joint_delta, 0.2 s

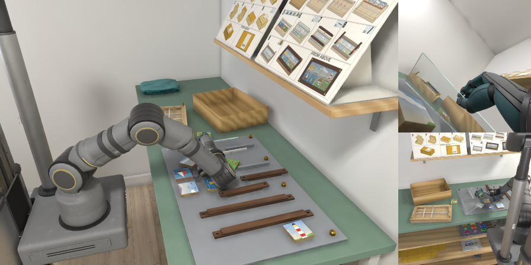R joints 21 51 22 95 -102 -88 36, 472 187 74, 0 87 -49, -2 49 87, 0, tips 14 35 103, 18 46 104, 3 47 104. Torso joints 439. Base. Camera 245 -789 631, 19 87 -45, 97 -23 -3

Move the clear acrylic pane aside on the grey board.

R503482521511527490511500t500509497i499492497m501498500 B500500500
